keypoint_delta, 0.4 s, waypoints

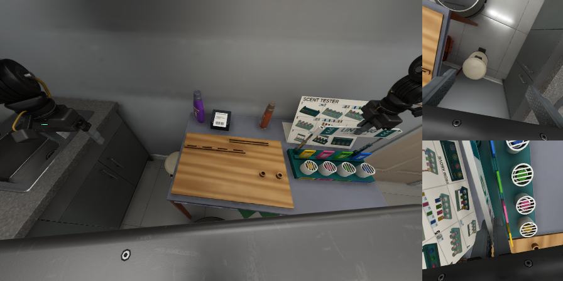R 628 469 380, 0 100 0, -6 0 -100, 5. L -421 374 262, 0 100 0, -100 0 -3, 110. Base. Camera 711, 0 82 57, 100 0 0

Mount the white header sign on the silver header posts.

R501512511499500496500500506 L500500500 B500500500
